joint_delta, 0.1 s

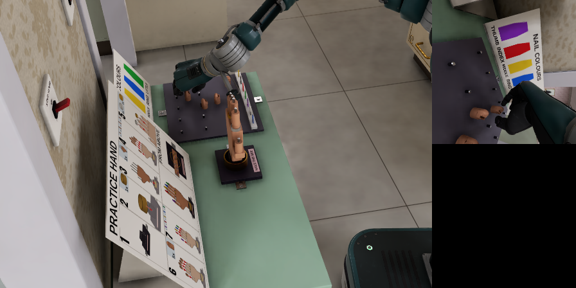R joints 98 37 -118 87 42 -58 44, 693 -227 32, 18 -56 -81, 96 29 1, 13, tips 15 27 125, 16 66 125, 6 44 75, -10 40 66, -22 39 60. Torso joints 596. Base. Camera 527 902 905, 6 -72 -69, -100 -3 -6

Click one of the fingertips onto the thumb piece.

R483492494488485510511500t500500500i500500500m500500500r500500500l501500500 T502 B500500500
